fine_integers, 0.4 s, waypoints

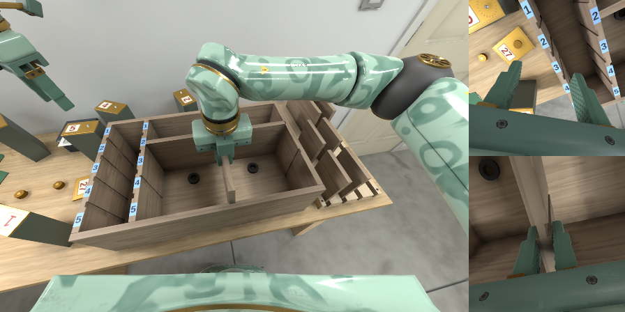R 384 24 204, 0 0 -100, 20 -98 0, 15. L 453 378 329, 0 -1 -100, -47 -88 1, 58. Base. Head 0 54. Camera 151 0 547, 58 0 -81, 0 -100 0
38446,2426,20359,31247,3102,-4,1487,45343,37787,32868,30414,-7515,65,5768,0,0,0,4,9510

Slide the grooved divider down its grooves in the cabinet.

38452,2422,15052,31394,3067,44,0,45272,37793,32823,30504,-7538,59,5768,0,2,-4,-78,9517
